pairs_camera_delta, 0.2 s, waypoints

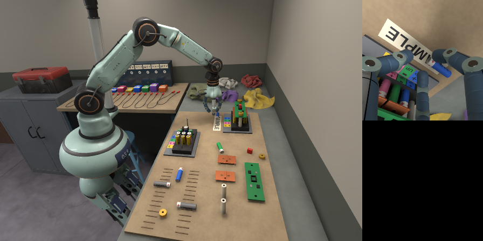R 175 -53 1095, 9 87 49, 5 -50 87, 30, tips 0 -23 147, 20 12 147, -20 11 147. Base. Camera 1455, -9 -86 -50

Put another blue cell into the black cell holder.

position x=+27 y=+0 z=+37 rotation rx=+1.3 ry=+6.9 rz=+2.9 grip=+1 thumb thumb_x=+0 thumb_y=+0 thumb_z=+0 index index_x=+0 index_y=-1 index_z=+0 middle middle_x=+0 middle_y=+0 middle_z=+0 | base forward=+0 left=+0 turn_left=+0.0
